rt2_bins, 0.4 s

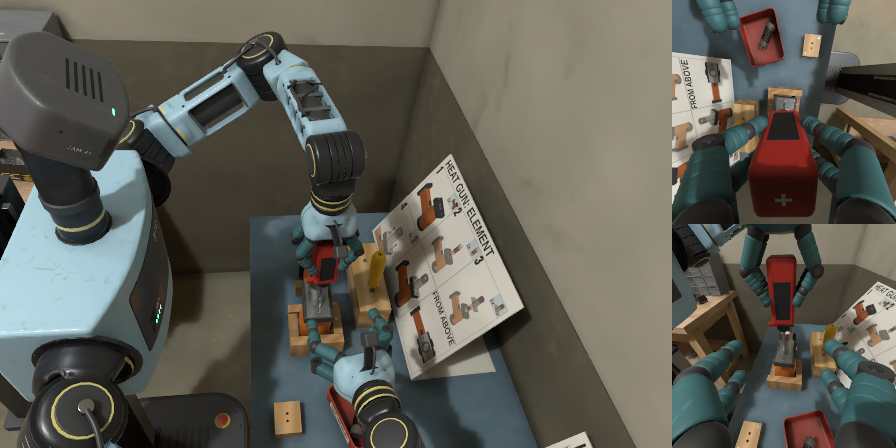R 407 -84 286, -13 93 -34, 99 14 0, 83, tips 19 -50 131, 19 50 131, -19 49 131, -19 -50 131. L 388 37 317, 2 1 -100, -100 -8 -2, 32, tips 20 24 130, 19 -25 130, -19 -25 130, -19 26 130. Base. Camera 291 -455 946, 14 66 -73, 99 -12 9

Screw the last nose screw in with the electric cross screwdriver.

0 128 128 128 128 128 128 65 128 128 128 128 128 128 128 128 128 128 128 128 127 127 125 128 128 128 215 128 128 128 128 128 128 128 128 128 128 128 128 128 128 128
